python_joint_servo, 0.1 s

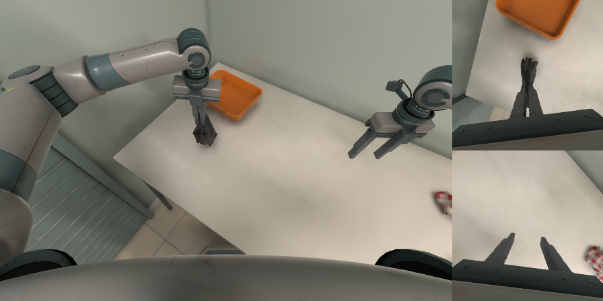R joints 98 77 -114 123 -98 75 -132, 447 -434 982, 0 0 -100, -1 -100 0, 70. L joints 73 25 -79 104 73 -100 73, 576 87 990, 3 6 -100, -6 -100 -6, 7. Torso joints 812. Base. Head 0 58. Camera 125 -2 1523, 53 0 -85, 0 -100 0
right.servo_j([1.706, 1.338, -1.987, 2.153, -1.704, 1.314, -2.310])
right.gripper.move(0.070)
left.servo_j([1.276, 0.440, -1.382, 1.820, 1.281, -1.738, 1.269])
left.gripper.move(0.007)
torso.move(0.812)
base.move(0.000, 0.000, 0.000)
head.move(-0.001, 1.012)

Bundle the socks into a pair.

left.servo_j([1.270, 0.376, -1.420, 1.841, 1.232, -1.764, 1.341])
left.gripper.move(0.006)
